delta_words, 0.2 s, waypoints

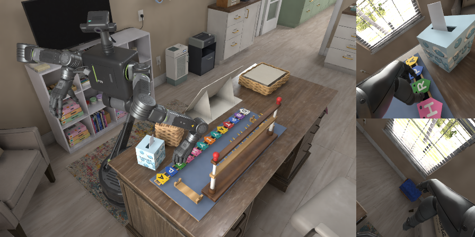R -513 690 952, 0 100 1, -43 0 -90, 96, tips 15 -12 123, 21 106 124, 4 106 125, -13 107 122, -28 104 102. L -5 1003 920, -10 99 10, 69 0 73, 31, tips 15 -15 124, 15 -78 125, 6 -44 74, -10 -40 66, -21 -39 60. Base. Camera 1838, -1 62 78, 100 1 0

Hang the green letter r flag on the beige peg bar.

R right 0 tipaway 0 L down 14 tipaway 0 open 1t500500500i500500500m500500500r500500500l500500500 B500500500
